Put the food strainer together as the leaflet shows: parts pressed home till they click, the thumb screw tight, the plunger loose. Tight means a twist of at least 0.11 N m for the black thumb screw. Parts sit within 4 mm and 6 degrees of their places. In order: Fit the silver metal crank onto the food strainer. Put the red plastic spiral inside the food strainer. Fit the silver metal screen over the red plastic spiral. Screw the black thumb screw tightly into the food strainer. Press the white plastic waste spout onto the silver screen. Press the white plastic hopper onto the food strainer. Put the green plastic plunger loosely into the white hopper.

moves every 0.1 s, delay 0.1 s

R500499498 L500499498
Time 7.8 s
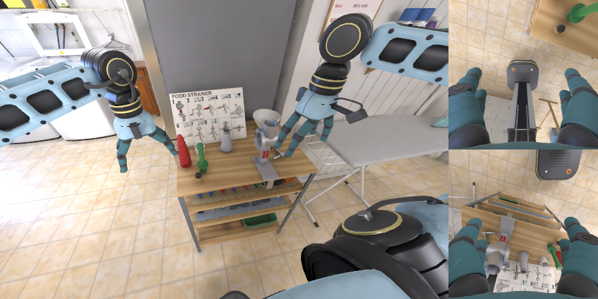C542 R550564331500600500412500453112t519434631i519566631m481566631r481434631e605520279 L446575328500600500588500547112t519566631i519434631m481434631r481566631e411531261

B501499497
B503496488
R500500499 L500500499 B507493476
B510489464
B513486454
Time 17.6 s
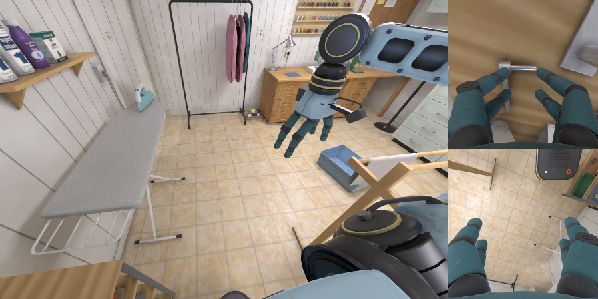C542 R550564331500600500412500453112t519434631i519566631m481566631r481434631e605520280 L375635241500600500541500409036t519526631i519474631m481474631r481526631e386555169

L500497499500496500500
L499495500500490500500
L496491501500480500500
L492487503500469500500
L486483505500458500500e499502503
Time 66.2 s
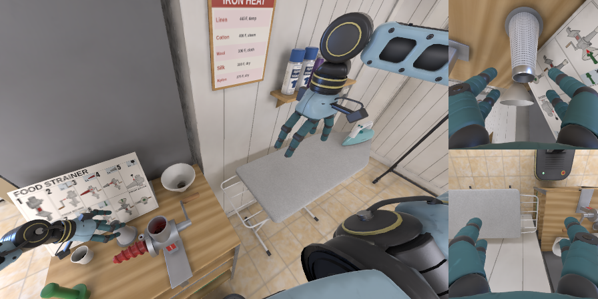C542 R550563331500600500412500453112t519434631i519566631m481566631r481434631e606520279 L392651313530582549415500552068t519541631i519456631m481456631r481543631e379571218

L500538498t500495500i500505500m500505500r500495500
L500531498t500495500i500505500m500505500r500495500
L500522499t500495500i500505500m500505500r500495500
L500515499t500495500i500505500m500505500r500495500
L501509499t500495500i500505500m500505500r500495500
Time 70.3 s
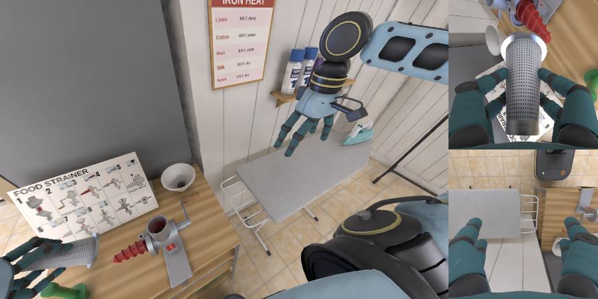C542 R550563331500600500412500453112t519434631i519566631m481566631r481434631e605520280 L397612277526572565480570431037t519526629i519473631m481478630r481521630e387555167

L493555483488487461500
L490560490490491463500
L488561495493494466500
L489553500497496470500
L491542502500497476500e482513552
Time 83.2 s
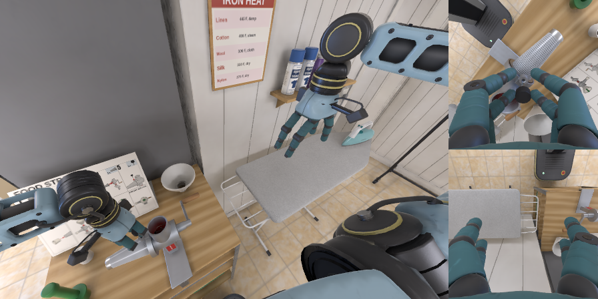C542 R550563331500600500412500453112t519434631i519566631m481566631r481434631e605520279 L433618290499600500406500534019t518518631i519483631m481481631r481519631e382550235

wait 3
Lm500508498
L499500498r500492498
hold
hold
Lm500508498
Lr500492498
hold
Lm500509498
L499500499r500491498
L499502499500499499500
L500505499
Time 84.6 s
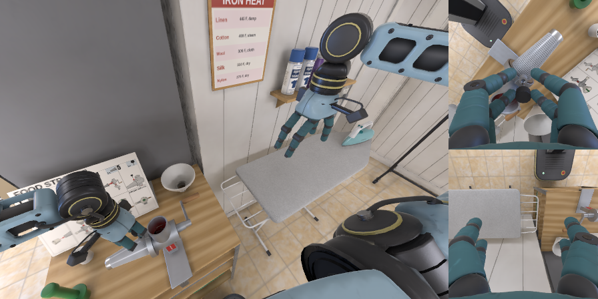C542 R550563331500600500412500453112t519434631i519566631m481566631r481434631e605520279 L432618290499600500406499534019t518518631i519483631m481482632r481519632e382550234

L500508498m500509497r500491497
L500511498
L500513498
L500514499r500491497
L500514499
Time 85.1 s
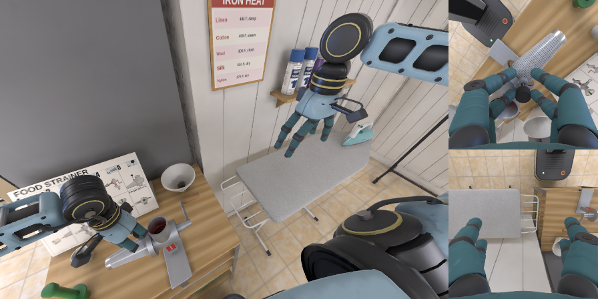C542 R550563331500600500412500453112t519434631i519566631m481566631r481434631e605520279 L432622290500600500406500533019t518518631i519483631m481482632r481518632e382552235

L500511499m500510496r500490496
L500507498
L499503500500508500500
L497502501500521500500
L495501503500532500500e501497501
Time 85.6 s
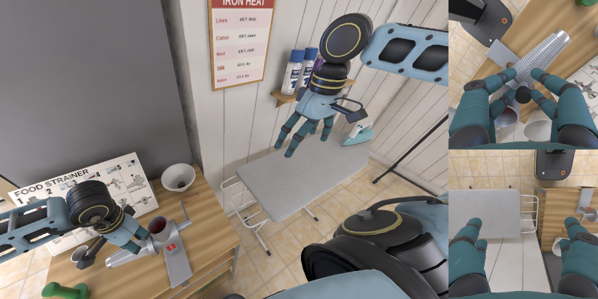C542 R550563331500600500412500453112t519434631i519566631m481566631r481434631e605521280 L432626291500600500406500534019t518518631i519483631m481482631r481518631e382553236

L494501503500539500500
L495501504500541500500m500510497
L496501505500542500500
L497501504500535500500
L498501502500522500500r500489497
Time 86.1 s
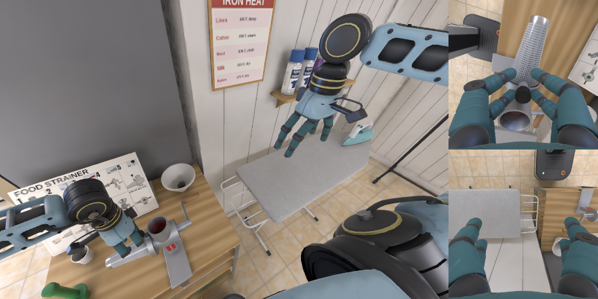C542 R550563331500600500412500453112t519434631i519566631m481566631r481434631e605520280 L430626292501600500436500577019t518518631i519483631m481482631r481518631e382553235

hold
Lm500511497
hold
hold
L501500499t500505500i500495500m500506498r500494498
L501498500m500505498r500495498
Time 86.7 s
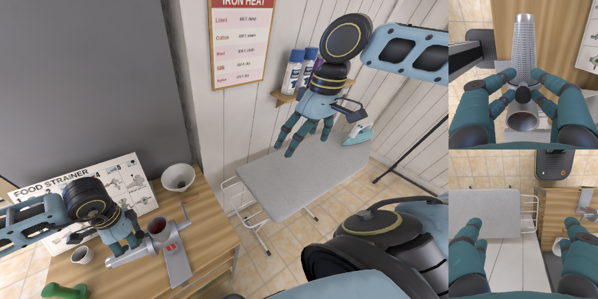C542 R550563331500600500412500453112t519434631i519566631m481566631r481434631e605521280 L429626293501600500452500587019t518518631i519483631m481482631r481518631e382553235

Li500495500m500504498r500496498
L500499499m500504498r500497498
L495500497m500504498
L490500494m500503498r500498499
L494500485r500499500
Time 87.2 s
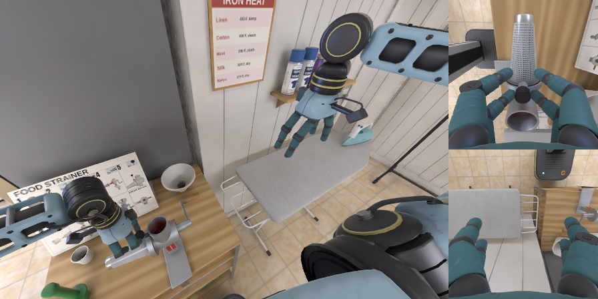C542 R550563331500600500412500453112t519434631i519566631m481566631r481434631e606520279 L429625292501600500452501588029t518523631i519478631m481481631r481518630e382553235

L501499478m500502499r500501500
L506500482m500497501r500503501
L508500493m500495502r500501500
L510500503
L514500509
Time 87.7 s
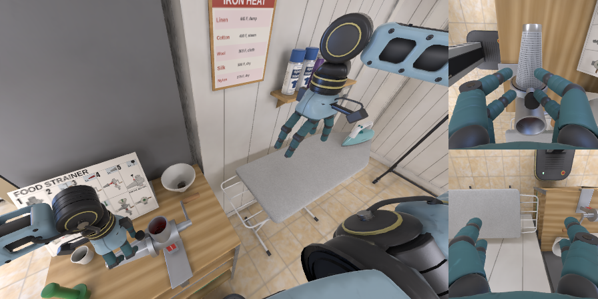C542 R550563331500600500412500453112t519434631i519566631m481566631r481434631e606521279 L429625287500600500451500587029t518523631i519478631m481481630r481525631e381553230

L519500511
L520500511m500499500r500492499e510499520
L509500520r500489499e511498521
L494500527r500488498
L487499521500501500500r500494499
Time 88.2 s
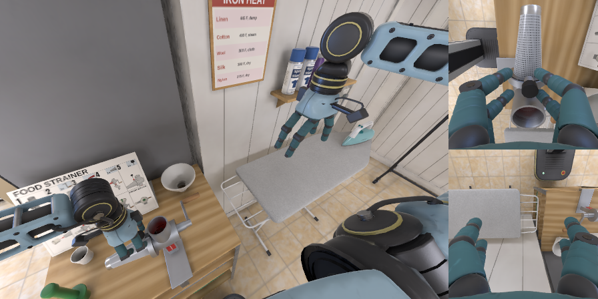C542 R550563330500600500412500453112t519434631i519566631m481566631r481434631e606520279 L434625292500600499451501587029t518523631i519478631m481478631r481525631e383552237

L486500508r500501500
L487500495
L485501488r500504501
L481501487m500507499
L480501487m500510499
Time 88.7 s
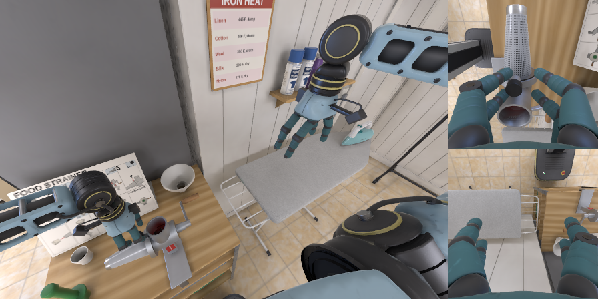C542 R549564331500600500412500453112t519434631i519566631m481566631r481434631e604521279 L429626296501600499452501588029t518523631i519478631m481470632r481521631e382553237

L492501479m500512498
L507500471m500512498
L515499476m500504499
L514499488m500499500
L512499502m500496501
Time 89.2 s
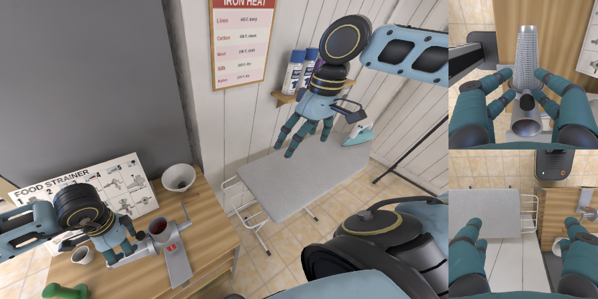C542 R550564331500600500412500453112t519434631i519566631m481566631r481434631e606521279 L428626288500600500452500588029t518523631i519478631m481481630r481523631e381553231

L513500509r500497499
L518500511
L520500511m500499500r500492498
L509500519r500490498
L495499527r500489498
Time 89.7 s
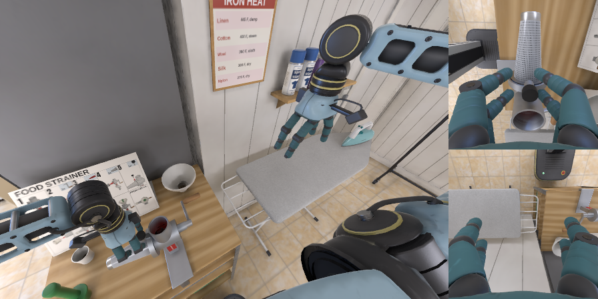C542 R550564331500600500412500453112t519434631i519566631m481566631r481434631e606521279 L433626291500600499452501587029t518523631i519478631m481478631r481529632e383553236

L486499521r500495499
L486500508r500500501
L487500495r500503501
L485501488
L480501487m500507499e492496483
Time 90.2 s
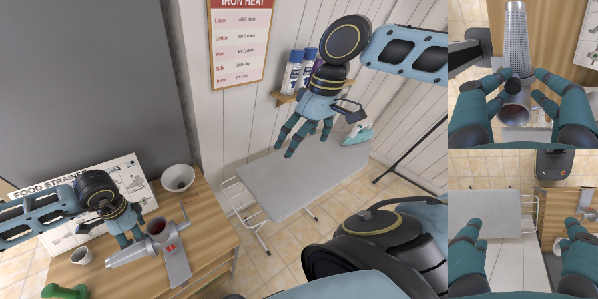C542 R550564331500600500412500453112t519434631i519566631m481566631r481434631e605521279 L430626297501600499452501588029t518523631i519478631m481472632r481521631e383554239

L480501487m500510499
L492501478m500512498
L507500471m500511498
L515499476m500504499
L514499488m500499500
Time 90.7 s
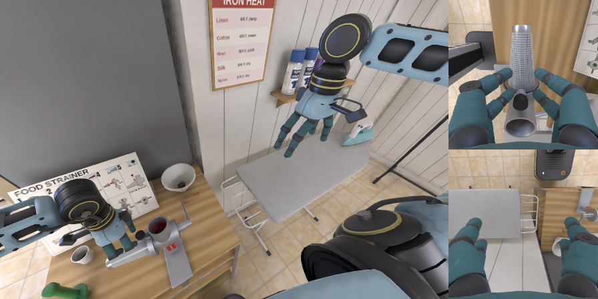C542 R550563331500600500412500453112t519434631i519566631m481566631r481434631e606520280 L427626290501600500452501588029t518523631i519478631m481480631r481522631e381552232

L512499502m500497501
L513500509r500497499
L518500511
L520500511r500492498
L509500519m500499500r500490498
